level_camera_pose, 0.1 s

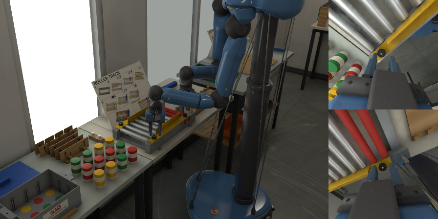R 132 976 1847, 0 100 0, 78 0 62, 34. L -31 977 1592, -1 100 1, 100 1 -2, 35. Base. Camera 1081, 1 47 88, 100 -2 0
R533744712500600500578500562034 L492744648499600501600501498035 B500500500

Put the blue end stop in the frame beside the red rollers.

R531738723500600500568500574046 L497739645499600502598500521075
